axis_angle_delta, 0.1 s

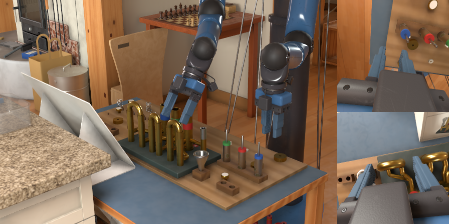R 633 150 187, 55 -1 -84, -2 -100 0, 75. L 490 408 174, 0 0 -100, 0 -100 0, 28. Base. Camera 1668 1336 829, -60 -71 -37, -75 66 -3

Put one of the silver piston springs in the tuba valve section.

right position: -1.8 -3.6 3.2; rotation: 0.01 0.62 -0.78 5.1
left position: 0.0 0.0 0.0
base: 0.0 0.0 0.0
